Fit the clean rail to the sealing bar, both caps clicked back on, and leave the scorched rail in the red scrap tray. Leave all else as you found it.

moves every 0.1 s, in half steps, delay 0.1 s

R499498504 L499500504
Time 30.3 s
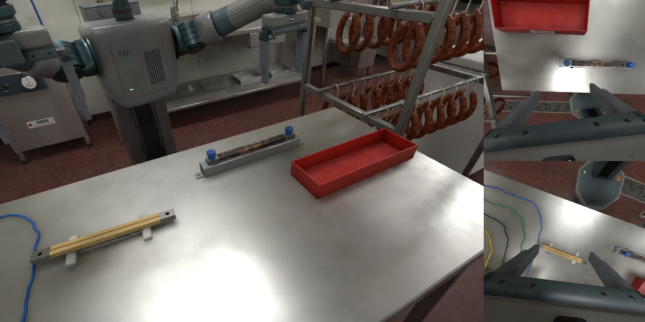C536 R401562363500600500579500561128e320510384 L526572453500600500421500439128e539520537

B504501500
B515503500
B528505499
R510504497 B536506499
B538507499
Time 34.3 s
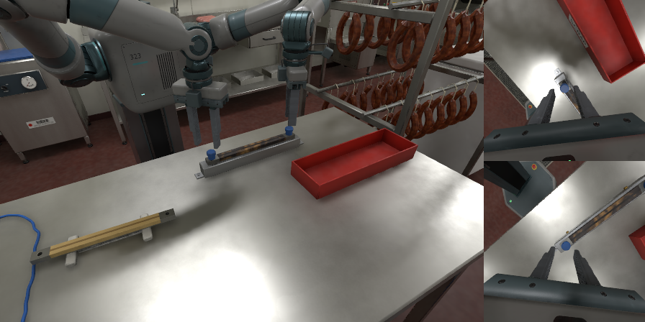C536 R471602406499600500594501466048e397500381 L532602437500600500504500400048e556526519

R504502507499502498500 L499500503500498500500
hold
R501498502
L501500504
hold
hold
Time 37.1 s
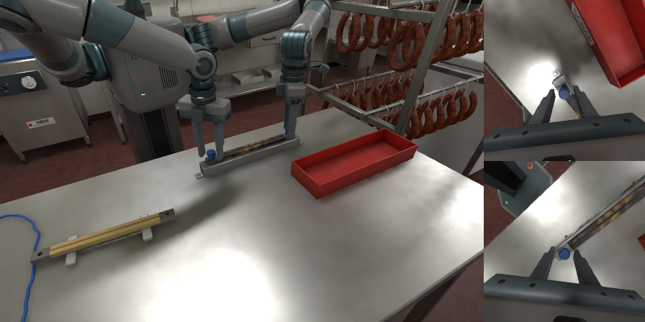C536 R471612406500600500594500466048e401505379 L532612437500600500505500400048e558531518

hold
R501498504500500500460 L501500502500500500460
R501498504500500500460 L501500502500500500460
R501498502500500500460 L499500503500500500469
hold
R501494502 L499496503
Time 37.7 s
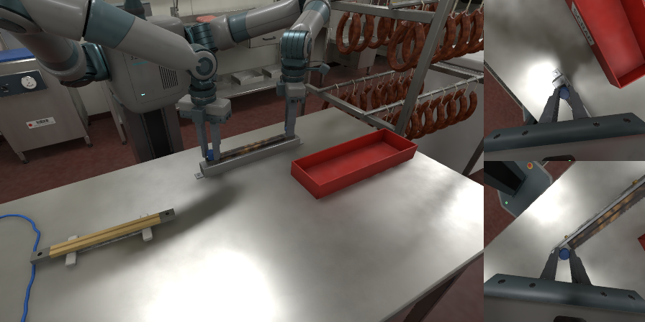C536 R472612406500600500594500466026e401505379 L532612437500600500505500400024e558531518

R501488502 L499488503
R501478502 L499480503
R499468503e495488506 L499468503
R499458503 L499458503
R499466504 L499462504
R501478502 L501480504
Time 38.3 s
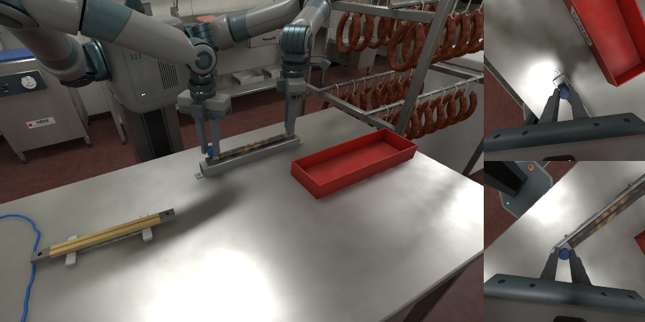C536 R471607406500600500594500466026e399502380 L531607437500600500505500400024e557528519

hold
hold
hold
R499498504 L499498503
hold
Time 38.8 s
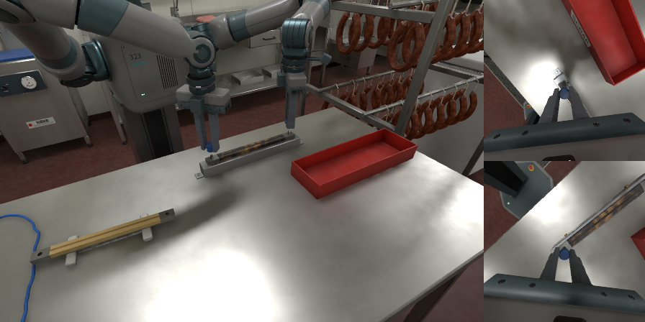C536 R472605406500600500594500466026e399502380 L532605437500600500505500400024e557528519

R502498499 L506500506
R505500490 L516500512
R512502473 L539500523
R521504453 L562502535e508512539
R529516438 L584508547
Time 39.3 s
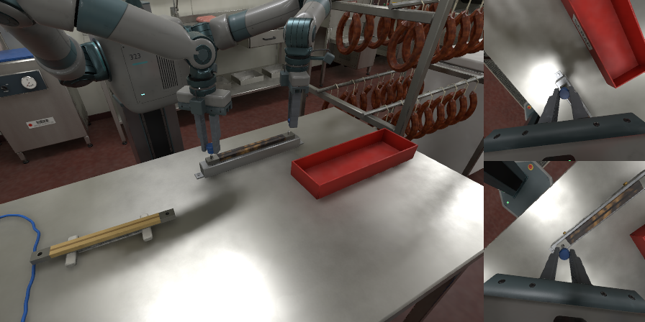C536 R473606402500600500594500466026e399504379 L537605440500600500504500400024e558529523

R533534431 L597518553
R528554436 L592540551
R521570453e528554483 L576564541
R512572473 L551578530
R506562487 L529576518
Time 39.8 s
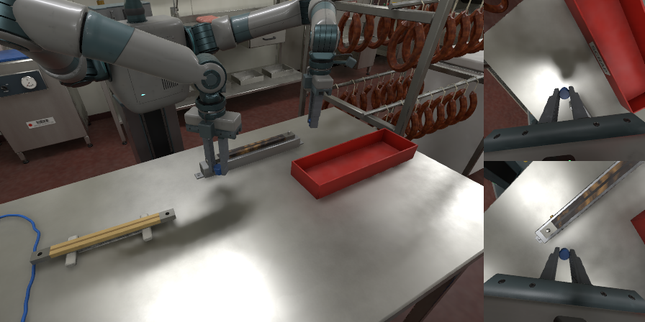C536 R479615390500600501594500466026e401512375 L554613448499600500505500400024e560535533

R503548497 L512562511e505526490
R500532500 L504544505
R499520503 L499526504
R499510503 L499512503
R501504502498500501517 L499504503500500500518
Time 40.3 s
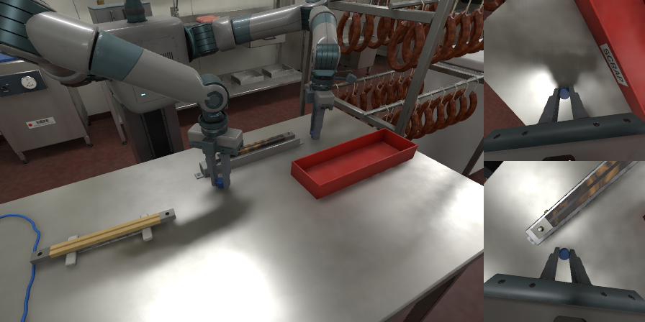C536 R479625388500600500594500466026e404518374 L556625450500600500504500400024e561541534

hold
L501500502
hold
R499490504 L501492502498500501503
R499476504 L499478503
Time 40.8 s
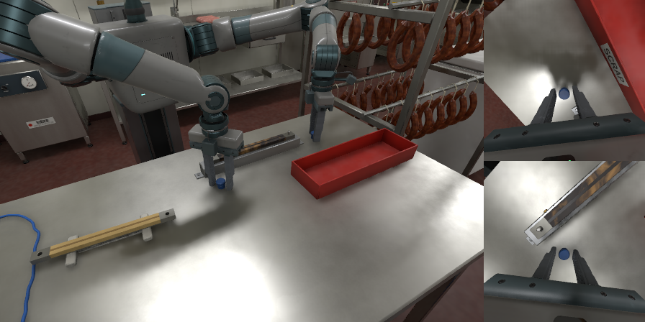C536 R479625388500600499594500466043e405518374 L556625450500600500504500400045e561541534

R493460498500502500503 L496454501
R482450489500504500500 L489426497500496500500
R457452472500514500500 L469414487500490500500
R429464449500528500500e427480481 L441420473500484500500e489452457
R407476431500540500500e407488471 L415442458500478500500e486454435
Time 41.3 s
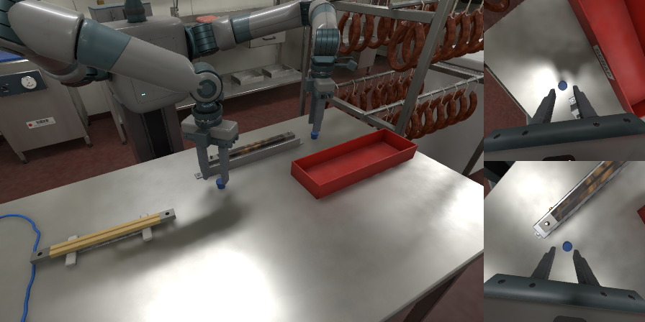C536 R473616384500600499591500459046e396512373 L552611447500600499509499400045e560535533

R395486420500546500500e390512459 L398468449502476499500e485460419
R390490419500548500500e384526457 L386488444501476502500e483470407
R390494419501548502500e379542457 L383498443501476502500
R390494419501548502500e384540466 L381500441501474502500
R392494419501548502500e383552468 L383502443500474500500
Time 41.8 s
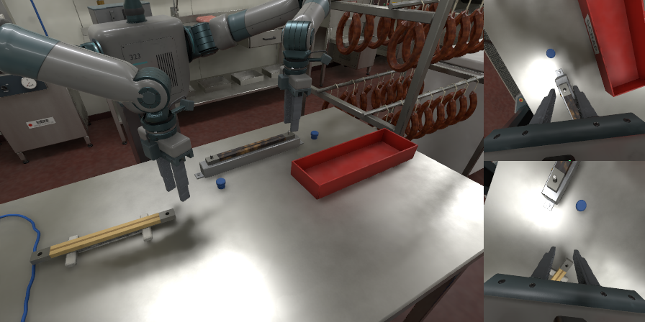C536 R452614368500600500574500432046e375514366 L530607436500600500526500403045e557528519

R393494421498548501500e388544479 L383502443498474501500
R396494424498546501500e398534489 L388502445498476501500
R410494434498540501500e415528496 L403500453499480503500
R429494449498532501500e435536493 L424500465499484503500
R454496466501522502500e458536492 L451500478499490503500
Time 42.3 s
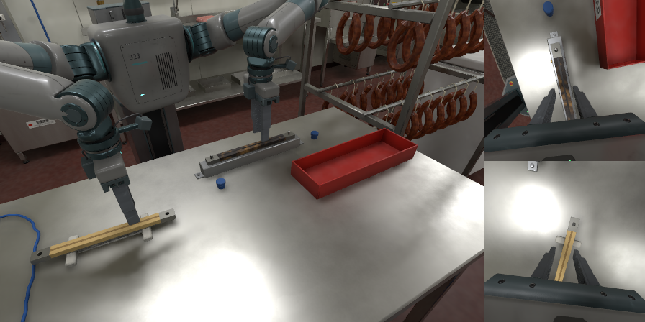C536 R429613350501600500545500411046e347523362 L505607423500600500543500410045e548521496

R476498483 L474500490498494501500
hold
R496498501498502501500
L501498502
hold
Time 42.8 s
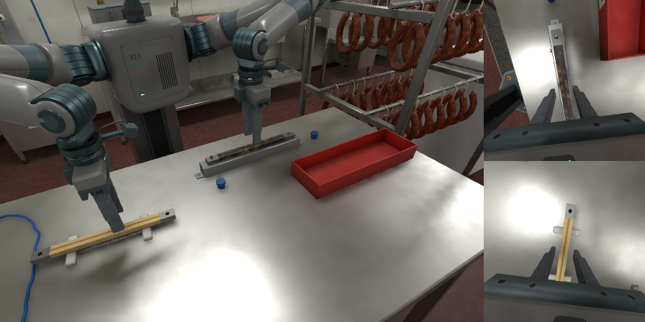C536 R425613347500600500540500408046e343526362 L502607422500600500546500411045e546521493

hold
hold
hold
R501506504 L501508504
R501516504 L501518504
R499532504 L499532504
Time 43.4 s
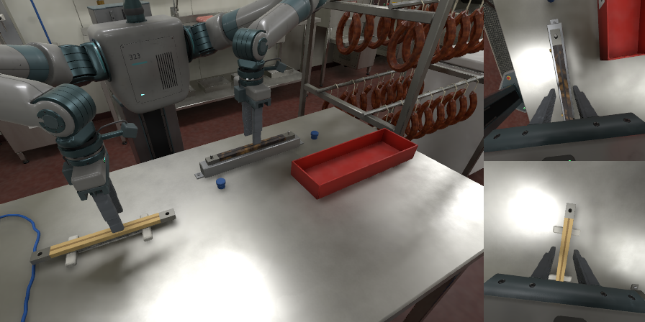C536 R425613347500600500540500408046e343526362 L502608422500600500546500411045e546521493

R499540503 L501540504
R499540503 L499538504
R501530502 L499532503
R501518502 L501520502
R501508502
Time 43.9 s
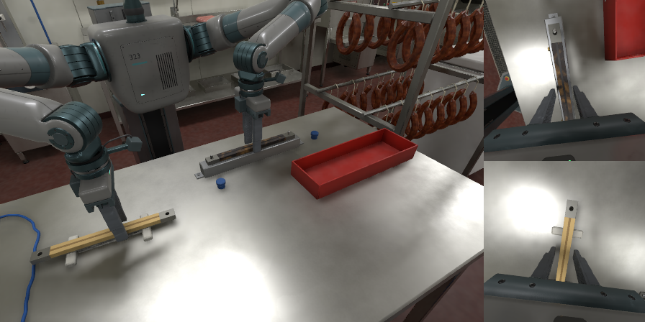C536 R425621347500600500540500408046e344530361 L502615422500600500546500411045e547525491

hold
hold
R499498504500500500460 L499500504500500500460
R499498504500500500460 L499500504500500500460
R501498504500500500469 L499500504500500500472
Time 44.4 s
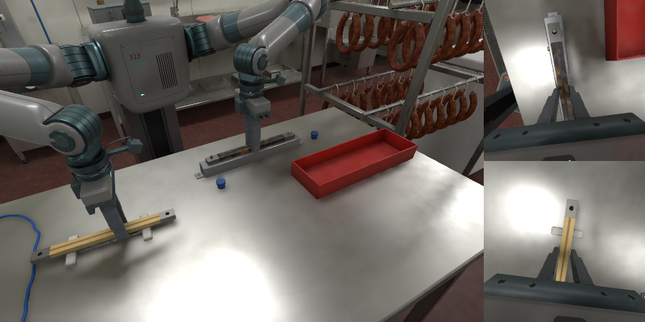C536 R425622347500600500540500408023e344530360 L502616422500600500546500411023e547526491

hold
R501496502 L501498502
R501488502 L501494502
R501478502 L501486502
R499460504 L499474503
R499444504e502476508 L499462504
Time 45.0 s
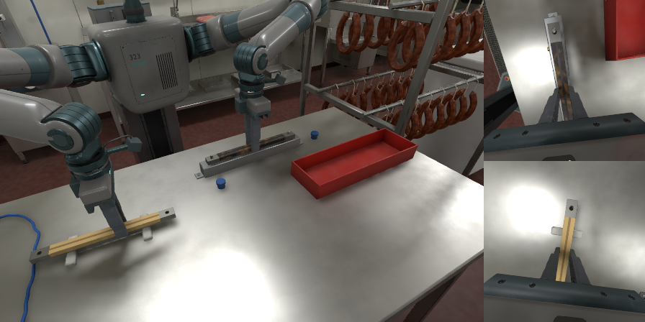C536 R425620347500600500540500408024e344530361 L502615422500600500546500411023e547526491

R499432504e503470510 L499458504
R501434504e505472509 L501458504
R501446502 L501464502
R501462502 L501474502
L501484502
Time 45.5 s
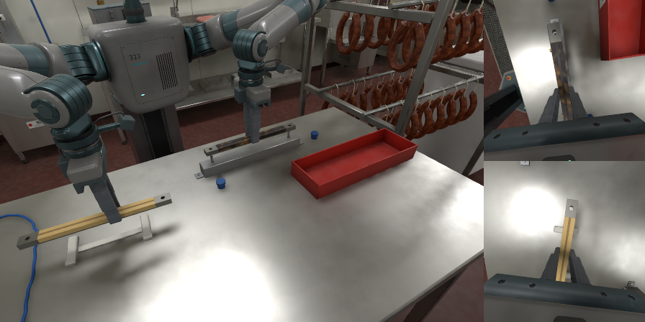C536 R425607347500600500540500408024e342524363 L502607422500600500546500411023e547521493

R499490504
hold
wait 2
R511496513 L508498504
R526496528 L517498501
R550496551500498500500 L537500499
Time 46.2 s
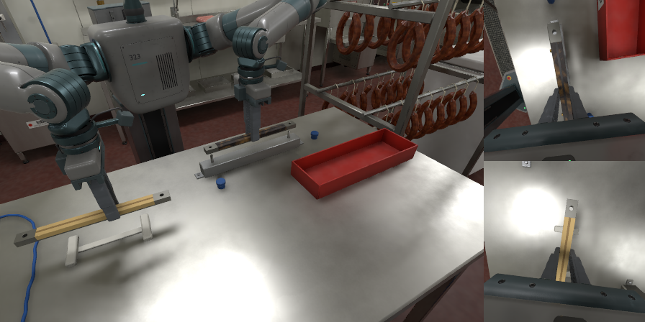C536 R426606348500600500540500408024e344523363 L502606422500600500546500411023e547521494

R573498571e577484497 L555500495
R589498587e596480499 L575502493500498500500
R597498595499496503500e608480503 L589502490
R601498598e611484507 L598502490
R601500598500496500500e615486512 L597502488
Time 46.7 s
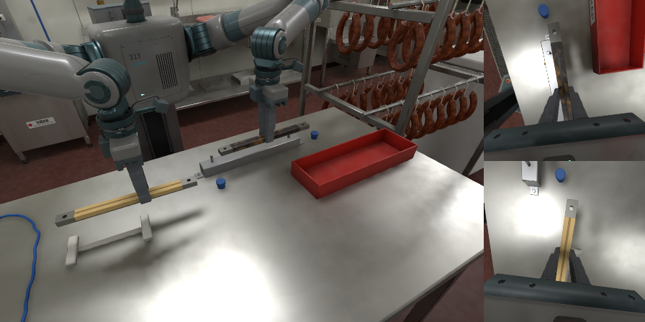C536 R443607364499600500541500409024e363518363 L516607419499600500546501411023e550525498

R599498599e615486518 L597500488
R599498599e616490522 L597500488
R599498599500498500500e618494528 L599500487
R601500600e620498533 L599500487
R601500600500496500500e620500540 L599502487
